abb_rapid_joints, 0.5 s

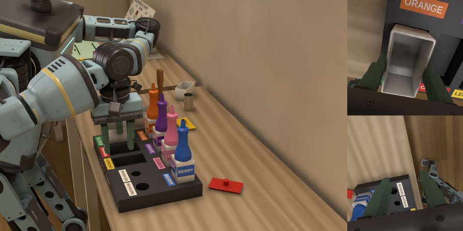R joints 103 85 -65 119 -80 108 106, 349 -433 292, 0 0 -100, -94 -35 0, 45. L joints 100 23 -103 133 74 -84 -48, 268 62 91, 1 1 -100, 34 -94 -1, 55. Torso joints 473. Base. Camera 509 -1392 829, -3 90 -43, 100 3 -1
T_ROB_R: MoveAbsJ [103.1,84.7,-65.1,119.3,-80.1,107.9,105.6], vmax, fine, tool0;
T_ROB_R: g_MoveTo 45.2;
T_ROB_L: MoveAbsJ [100.2,22.6,-103.2,132.7,73.9,-83.6,-48.0], vmax, fine, tool0;
T_ROB_L: g_MoveTo 55.2;
Set_torso [472.8];
Set_base [0.0,0.0,0.0];

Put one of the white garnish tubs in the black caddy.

T_ROB_L: MoveAbsJ [98.9,22.5,-104.5,131.9,71.8,-83.0,-48.3], vmax, fine, tool0;
T_ROB_L: g_MoveTo 51.4;
